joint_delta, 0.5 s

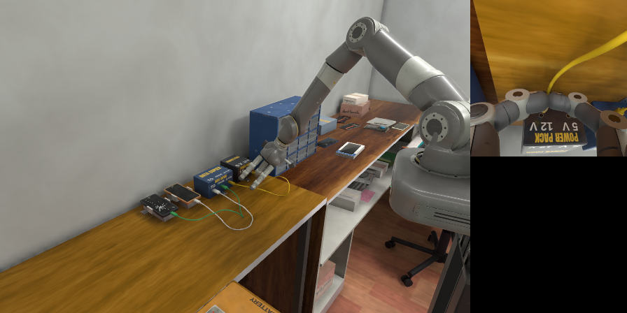R joints 46 57 22 102 -5 1 -117, 665 -237 35, 48 4 -88, 7 99 8, 0, tips 0 -11 159, 30 125 156, 0 7 162, -30 126 155. Torso joints 879. Base. Camera 199 854 661, 43 -80 -41, -88 -47 -1

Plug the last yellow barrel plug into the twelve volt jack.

R521507519507493480494501t500516489i500502498m500474481r500500500
